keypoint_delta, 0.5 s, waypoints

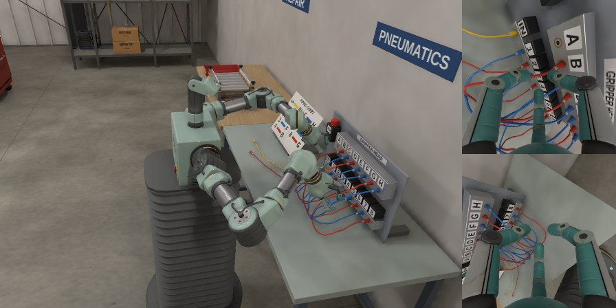R 390 784 972, 60 79 14, -77 61 -18, 32, tips 0 -24 146, 21 12 147, -20 12 147. L 469 833 1447, 66 70 27, 62 -71 35, 31, tips 0 24 147, 20 -12 147, -20 -12 147. Base. Camera 1112, 2 52 85, 100 -4 0

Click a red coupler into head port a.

R501500500496503500503498501t500500501i500500500m500500500 L463528567431539548435527511t500500500i500500500m499500501 B500500500
